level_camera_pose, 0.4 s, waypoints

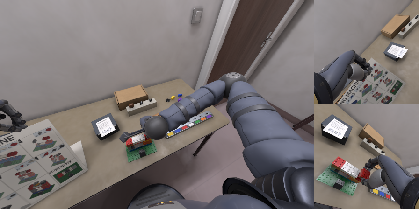R -53 478 267, 0 100 0, -36 0 93, 26, tips 14 26 124, 24 68 125, 6 68 125, -10 43 56, -22 41 51. L -429 280 175, 0 100 0, 23 0 -97, 0, tips 15 -41 124, 23 -50 125, 6 -49 125, -10 -41 60, -22 -40 55. Base. Head -13 46. Camera 601, 0 72 70, 100 0 0
R487620317500600500464500593026t500500500i500500500m500500500r500500500l500500500 L393570294500600500523500403000t500500500i500500500m500500500r500500500l500500500 B500500500 E500500

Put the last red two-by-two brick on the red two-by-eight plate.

R487624317501600501464500593012t502520494i499490497m499489496l501499501 Lt500498499i500501500m500501499r500500499l501500499
